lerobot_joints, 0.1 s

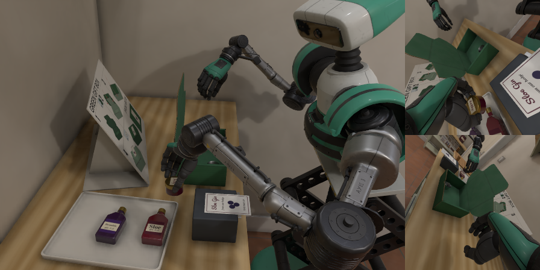R joints 7 46 34 126 86 -91 -45, 424 -332 143, 27 0 -96, 49 86 14, 30, tips 15 25 124, 21 69 125, 4 70 125, -12 70 122, -28 72 109. L joints 69 63 -51 117 88 -68 -49, 503 175 113, 34 11 -93, -5 99 10, 40, tips 15 -19 124, 21 -74 125, 4 -75 126, -12 -68 122, -28 -70 109. Torso joints 176. Base. Camera 432 921 671, 1 -87 -49, -100 -4 4
{"right_j1.pos": 6.7, "right_j2.pos": 45.8, "right_j3.pos": 33.8, "right_j4.pos": 126.1, "right_j5.pos": 86.0, "right_j6.pos": -91.3, "right_j7.pos": -45.5, "right_grip.pos": 31, "right_thumb_x.pos": 15.0, "right_thumb_y.pos": 24.5, "right_thumb_z.pos": 124.0, "right_index_x.pos": 21.0, "right_index_y.pos": 69.1, "right_index_z.pos": 125.1, "right_middle_x.pos": 4.1, "right_middle_y.pos": 69.6, "right_middle_z.pos": 125.1, "right_ring_x.pos": -12.4, "right_ring_y.pos": 70.2, "right_ring_z.pos": 121.7, "right_little_x.pos": -27.7, "right_little_y.pos": 72.1, "right_little_z.pos": 109.4, "left_j1.pos": 68.8, "left_j2.pos": 63.5, "left_j3.pos": -51.2, "left_j4.pos": 116.8, "left_j5.pos": 88.3, "left_j6.pos": -68.0, "left_j7.pos": -48.5, "left_grip.pos": 42, "left_thumb_x.pos": 14.7, "left_thumb_y.pos": -19.3, "left_thumb_z.pos": 124.1, "left_index_x.pos": 20.9, "left_index_y.pos": -74.0, "left_index_z.pos": 124.9, "left_middle_x.pos": 4.1, "left_middle_y.pos": -75.5, "left_middle_z.pos": 125.8, "left_ring_x.pos": -12.4, "left_ring_y.pos": -68.2, "left_ring_z.pos": 121.8, "left_little_x.pos": -27.5, "left_little_y.pos": -70.4, "left_little_z.pos": 109.2, "t1.pos": 176.0, "forward.pos": 0.0, "left.pos": 0.0, "turn_left.pos": 0.0}

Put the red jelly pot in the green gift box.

{"right_j1.pos": 6.7, "right_j2.pos": 45.8, "right_j3.pos": 33.8, "right_j4.pos": 126.0, "right_j5.pos": 86.0, "right_j6.pos": -91.2, "right_j7.pos": -45.5, "right_grip.pos": 31, "right_thumb_x.pos": 15.1, "right_thumb_y.pos": 24.3, "right_thumb_z.pos": 124.1, "right_index_x.pos": 21.0, "right_index_y.pos": 69.2, "right_index_z.pos": 125.2, "right_middle_x.pos": 4.1, "right_middle_y.pos": 69.8, "right_middle_z.pos": 124.9, "right_ring_x.pos": -12.5, "right_ring_y.pos": 70.1, "right_ring_z.pos": 121.8, "right_little_x.pos": -27.6, "right_little_y.pos": 72.4, "right_little_z.pos": 109.3, "left_j1.pos": 67.0, "left_j2.pos": 67.2, "left_j3.pos": -49.8, "left_j4.pos": 124.6, "left_j5.pos": 90.7, "left_j6.pos": -67.6, "left_j7.pos": -47.5, "left_grip.pos": 27, "left_thumb_x.pos": 15.4, "left_thumb_y.pos": -38.3, "left_thumb_z.pos": 120.1, "left_index_x.pos": 20.4, "left_index_y.pos": -63.1, "left_index_z.pos": 122.9, "left_middle_x.pos": 4.6, "left_middle_y.pos": -67.4, "left_middle_z.pos": 124.1, "left_ring_x.pos": -12.5, "left_ring_y.pos": -68.1, "left_ring_z.pos": 121.8, "left_little_x.pos": -27.4, "left_little_y.pos": -70.2, "left_little_z.pos": 109.1, "t1.pos": 176.0, "forward.pos": 0.1, "left.pos": -0.1, "turn_left.pos": 0.0}
